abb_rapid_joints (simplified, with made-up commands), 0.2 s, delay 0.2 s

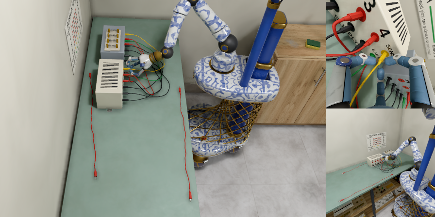R joints 27 46 52 126 31 -50 12, 623 124 94, 85 9 -52, 35 -84 43, 23, tips 0 -20 133, 16 9 133, -17 10 133. Torso joints 488. Base. Camera 437 1528 1397, -2 -65 -76, -100 -6 7
MoveAbsJ [27.2,46.5,51.5,126.1,30.5,-50.4,11.9], v10, fine, tool0;
g_MoveTo 22.7;
Set_thumb [0.0,-20.0,132.9];
Set_index [16.2,9.2,132.7];
Set_middle [-16.9,9.8,132.5];
Set_torso [488.0];
Set_base [0.0,0.0,0.0];

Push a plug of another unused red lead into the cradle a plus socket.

MoveAbsJ [29.0,34.5,54.2,128.2,47.9,-38.4,4.7], v300, fine, tool0;
g_MoveTo 22.9;
Set_thumb [0.0,-19.3,132.7];
Set_index [16.4,9.4,132.5];
Set_middle [-16.6,9.5,132.3];
